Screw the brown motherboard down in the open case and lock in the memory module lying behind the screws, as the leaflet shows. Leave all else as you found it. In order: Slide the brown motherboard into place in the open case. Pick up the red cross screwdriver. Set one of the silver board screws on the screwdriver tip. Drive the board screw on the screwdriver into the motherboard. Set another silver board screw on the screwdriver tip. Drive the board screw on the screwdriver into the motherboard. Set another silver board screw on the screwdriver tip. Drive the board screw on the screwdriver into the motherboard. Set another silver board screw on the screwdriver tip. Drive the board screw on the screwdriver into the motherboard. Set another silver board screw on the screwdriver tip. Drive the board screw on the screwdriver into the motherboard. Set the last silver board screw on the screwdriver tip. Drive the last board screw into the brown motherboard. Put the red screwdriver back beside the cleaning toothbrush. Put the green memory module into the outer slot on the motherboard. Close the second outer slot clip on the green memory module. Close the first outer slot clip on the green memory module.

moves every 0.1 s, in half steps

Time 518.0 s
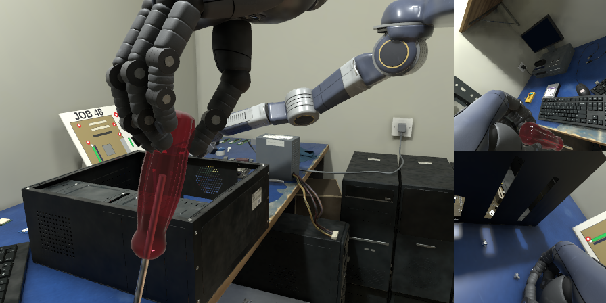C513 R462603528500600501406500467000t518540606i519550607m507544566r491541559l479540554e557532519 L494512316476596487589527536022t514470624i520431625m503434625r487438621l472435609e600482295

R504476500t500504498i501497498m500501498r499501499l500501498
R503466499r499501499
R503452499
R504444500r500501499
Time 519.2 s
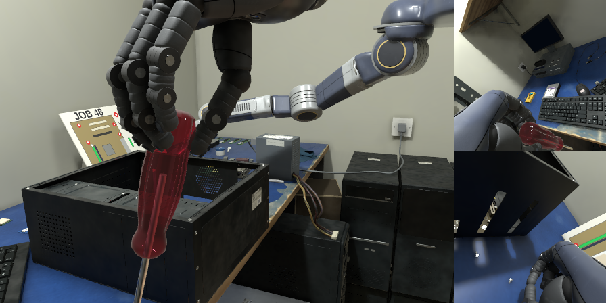C513 R462592528500600500406500467000t517539606i520551607m507544567r490542560l479540554e561529524 L494512316476596487589527536022t514470624i520431625m503434625r487438621l472435609e600482295

R503498499m500500501
R503498499497508496500
R503500499492534485500t500498500i499503500m500500503r500499501l500500501
R504502497491558475500t500493501i499510501m500500505r500498503l500500502
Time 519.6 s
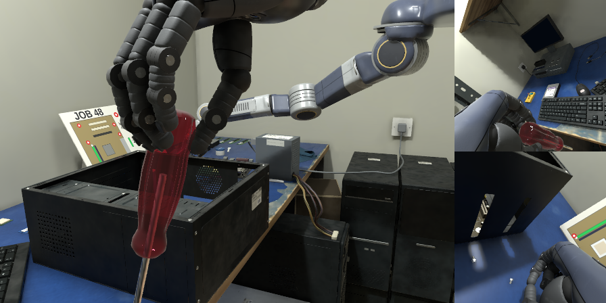C513 R463592528508600496402507484000t517538606i519553607m507543569r490541561l478540555e560529524 L494512316476596487589527536022t514470624i520431625m503434625r487438621l472435609e600482295

R505502496491568477500t500491501i498512501m500500505r500498504l500500503e486478502
R506500497492572485500m500499503l500500502
R508500497493576492500t500496500m500500502r500500502l500500502
R510500498493576501500r500500502
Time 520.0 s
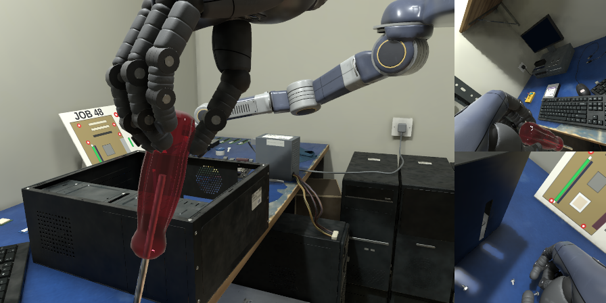C513 R464593526512598484409517537008t517530606i518564608m507543574r490540565l478540558e560525525 L494512315476596487589527536022t514470624i520431625m503434625r487438621l472435609e600482295

R513502498494574511500e519504515
R513502496497572519500l501499501
R513502493495570527500
R513502493491568534500
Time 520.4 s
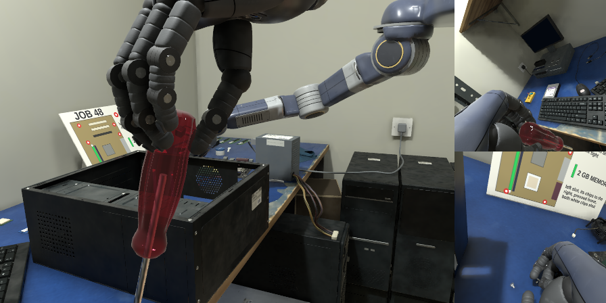C513 R465593525485597480439507579008t517530606i518564608m507543574r490540566l479539559e566529528 L494512316476596487589527536022t514470624i520431625m503434625r487438621l472435609e600482295

R513504496491566538500r500501500
R513502498494556537500
R508500497497530523500
hold
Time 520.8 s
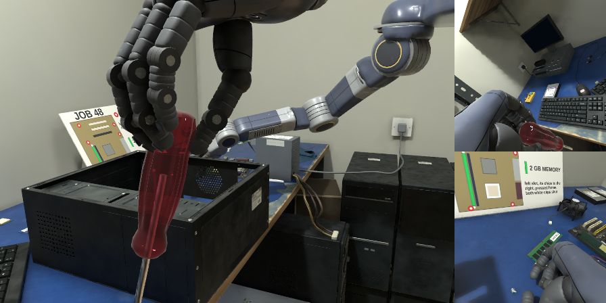C513 R466593524460590486466500594008t517530606i518564608m507543574r490540566l479539559e572538526 L494512315476596487589527536022t514470624i520431625m503434625r487438621l472435609e600482295

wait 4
R502500501
hold
R502500501
hold
hold
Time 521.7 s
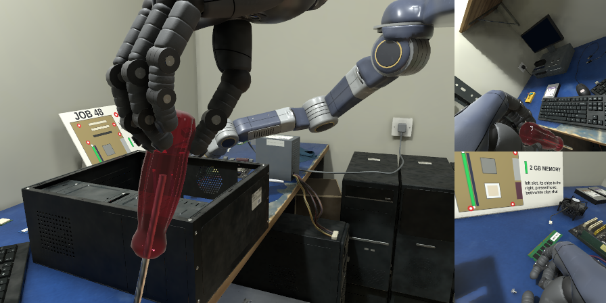C513 R466594525460590486466500594008t517530606i518564608m507543574r490540566l479539559e572538526 L494512316476596487589527536022t514470624i520431625m503434625r487438621l472435609e600482295

R495512497500502500500e485496494
R485526494500504500500
R482532495
R487534495
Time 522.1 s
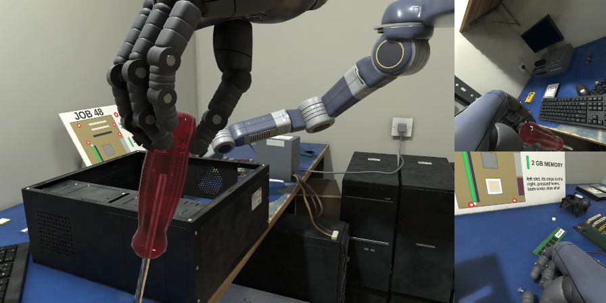C513 R463599524460591486468500595008t517530606i518564608m507543574r490540566l479539559e568539523 L494512315476596487589527536022t514470624i520431625m503434625r487438621l472435609e600482295

R493528496
R496520498
hold
R502502501
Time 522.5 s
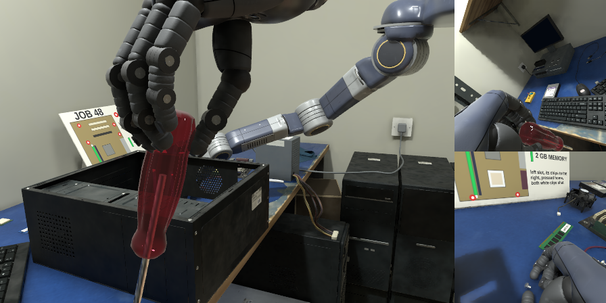C513 R461604523460591486468500595008t517530606i518564608m507543574r490540566l479539559e566540520 L494512315476596487589527536022t514470624i520431625m503434625r487438621l472435609e600482295

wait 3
R502500501
hold
R503502499
hold
hold
Rt500505500i501495500
Lt505465485i500528489
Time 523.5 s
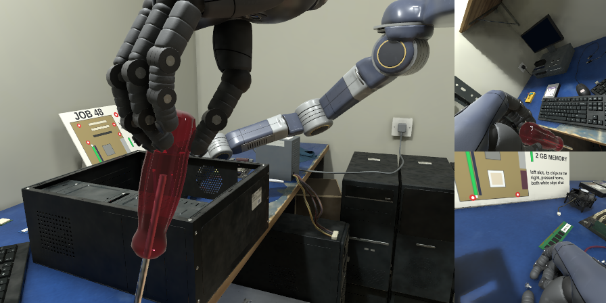C513 R461604523460590486468500595007t517531606i518563608m507543574r490540566l479539559e566540520 L494512315476596487589527536022t514470624i520431625m503434625r487438621l472435609e600482295

R502502501i501495500
Ri500495500
Ri500495500
Rt500501500i500495500
